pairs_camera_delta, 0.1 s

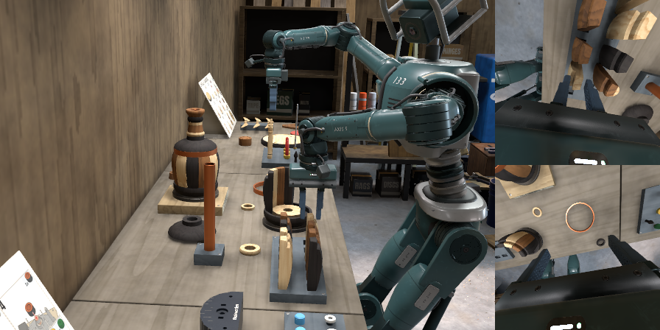R 86 -204 1915, -1 96 27, 7 -27 96, 110. L 153 118 1397, -2 96 28, -100 -3 5, 27. Base. Camera 634, 2 -96 -27

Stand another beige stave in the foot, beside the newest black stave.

R: position x=+0 y=+0 z=+0 | L: position x=+1 y=+3 z=+1 rotation rx=+0.0 ry=-0.1 rz=+0.0 grip=-27 | base forward=+0 left=+0 turn_left=+0.0
